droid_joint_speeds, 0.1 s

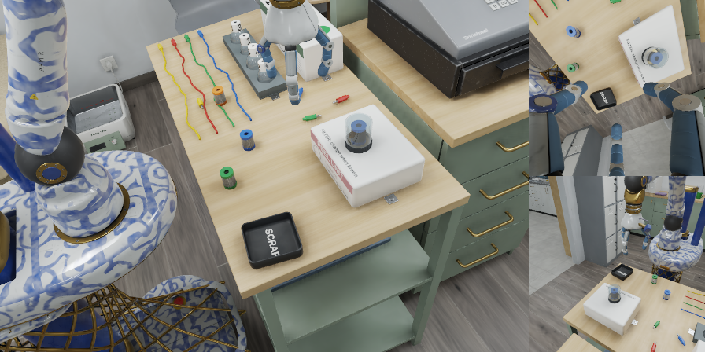R joints 0 18 -10 86 3 77 47, 514 -66 1131, -1 0 -100, 53 -85 0, 88, tips 0 -55 147, 44 25 147, -44 25 147. Torso joints 552. Base. Camera 283 -675 1608, 14 66 -74, 92 -37 -15

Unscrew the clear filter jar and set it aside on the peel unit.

[-0.25, 0.41, -0.34, -0.34, 0.15, -0.08, 2.05, 0.38, 0.000, 0.000, 0.000, 0.000, 0.000, 0.000, 0.000, 0.000, 0.000, 0.000, 0.000, 0.000, 0.00]
